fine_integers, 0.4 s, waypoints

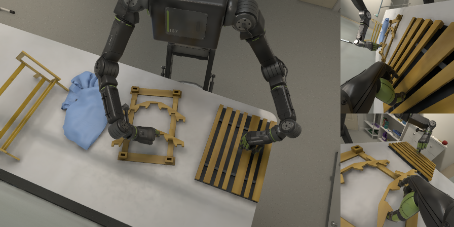R 443 -95 805, -17 -5 -98, -20 98 -2, 52, tips 14 2 125, 15 92 125, 6 45 62, -10 43 56, -22 42 50. L 414 368 808, 42 -9 -90, 15 99 -3, 27, tips 15 -18 124, 16 -76 125, 6 -44 74, -10 -40 66, -22 -39 60. Base. Camera 889 120 2009, -43 -10 -90, -21 98 -1
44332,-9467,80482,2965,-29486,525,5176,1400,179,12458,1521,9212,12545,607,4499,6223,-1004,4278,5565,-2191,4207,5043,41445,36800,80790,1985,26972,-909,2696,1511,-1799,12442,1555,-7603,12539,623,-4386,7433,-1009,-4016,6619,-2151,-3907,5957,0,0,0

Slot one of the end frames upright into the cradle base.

48853,-9081,82779,2741,-34454,11,3629,1461,2062,12468,1609,7407,12563,608,4502,6214,-1011,4332,5535,-2153,4207,5033,41454,36804,80796,1985,26970,-902,2688,1519,-1847,12449,1558,-7609,12537,621,-4391,7373,-1014,-4024,6649,-2122,-3910,5970,4,0,-2
